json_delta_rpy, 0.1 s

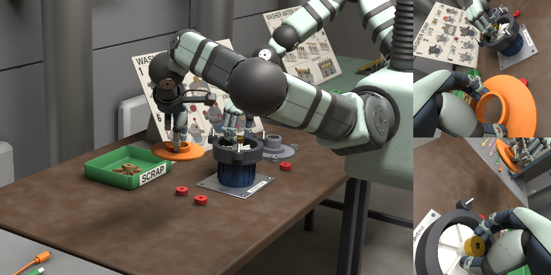R 427 8 121, -1 -1 -100, 24 97 -1, 33, tips 13 17 105, 20 63 105, 5 62 105, -9 34 54. L 427 274 177, -1 0 -100, -47 88 0, 45, tips 12 -9 105, 20 -67 106, 5 -68 105, -9 -36 47. Base. Camera -330 1405 643, 49 -81 -32, -85 -53 3

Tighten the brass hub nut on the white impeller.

{"right": {"rotation": {"roll": 0.1, "pitch": 0.1, "yaw": 12.9}}, "left": {"grip": 0.38}}
